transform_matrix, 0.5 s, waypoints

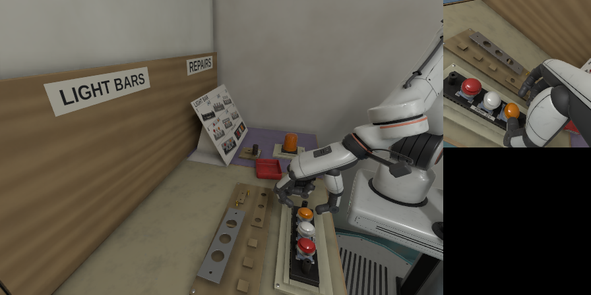R 297 382 74, 0 1 -100, 96 28 0, 31, tips 22 30 158, 23 103 160, 9 62 105, -14 59 91, -31 56 84. Base. Camera 239 851 471, 50 -74 -45, -83 -56 0
matrix: -0.277 0.961 0.001 0.297 0.961 0.277 0.006 0.382 0.005 0.003 -1.000 0.074; gripper: 0.031; thumb: 0.022 0.030 0.158; index: 0.023 0.103 0.160; middle: 0.009 0.062 0.105; ring: -0.014 0.059 0.091; little: -0.031 0.056 0.084
base: 0.000 0.000 0.000

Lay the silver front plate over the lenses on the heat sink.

matrix: -0.256 0.967 -0.003 0.369 0.967 0.256 0.007 0.459 0.008 -0.001 -1.000 0.097; thumb: 0.023 0.029 0.158; ring: -0.014 0.058 0.093; little: -0.030 0.056 0.084
